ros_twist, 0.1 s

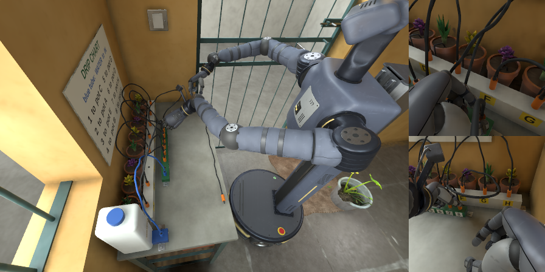R 572 -239 136, -16 61 -78, 97 25 0, 8, tips 15 30 124, 15 63 125, 6 44 74, -10 41 66, -22 39 60. L 713 -72 64, 57 -29 -77, -45 -89 0, 5, tips 15 -32 124, 16 -61 125, 6 -43 73, -10 -42 63, -22 -40 57. Base. Camera 445 585 751, 5 -66 -75, -99 -14 6

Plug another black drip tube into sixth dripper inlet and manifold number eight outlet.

right_twist: {linear: {x: -0.009, y: -0.008, z: -0.027}, angular: {x: -0.40, y: -0.10, z: 0.04}}
right_gripper: {position: 0.008}
right_thumb: {thumb_x: 0.000, thumb_y: 0.000, thumb_z: 0.000}
right_index: {index_x: 0.000, index_y: 0.000, index_z: 0.000}
right_middle: {middle_x: 0.000, middle_y: 0.000, middle_z: 0.000}
right_ring: {ring_x: 0.000, ring_y: 0.000, ring_z: 0.000}
right_little: {little_x: 0.000, little_y: 0.000, little_z: 0.000}
left_twist: {linear: {x: -0.077, y: 0.041, z: 0.123}, angular: {x: 0.00, y: 0.00, z: 0.00}}
left_gripper: {position: 0.009}
left_thumb: {thumb_x: 0.000, thumb_y: 0.000, thumb_z: 0.000}
left_index: {index_x: 0.000, index_y: 0.000, index_z: 0.000}
left_middle: {middle_x: 0.000, middle_y: 0.000, middle_z: 0.000}
left_ring: {ring_x: 0.000, ring_y: 0.000, ring_z: 0.000}
left_little: {little_x: 0.000, little_y: 0.000, little_z: 0.000}
cmd_vel: {linear: {x: 0.000, y: 0.000}, angular: {z: 0.00}}
